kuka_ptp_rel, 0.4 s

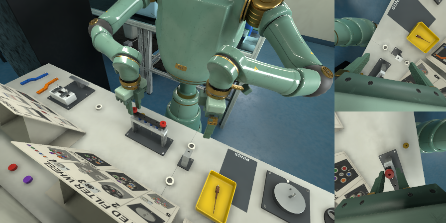R joints 67 16 -75 87 106 -118 24, 453 -45 152, -1 1 -100, -99 13 1, 31. L joints 61 47 -59 113 120 -130 -143, 411 229 212, 1 0 -100, 93 37 1, 110. Torso joints 484. Base. Camera 809 280 642, -61 -31 -73, -50 87 5

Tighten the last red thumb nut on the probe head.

R: PTP_REL {A1 -3.04, A2 -0.66, A3 4.12, A4 0.32, A5 -1.06, A6 -4.16, A7 -45.95}
L: PTP_REL {A1 -0.10, A2 -0.01, A3 0.02, A4 0.00, A5 -0.10, A6 0.04, A7 -0.04}
L: GRIP(110.0)
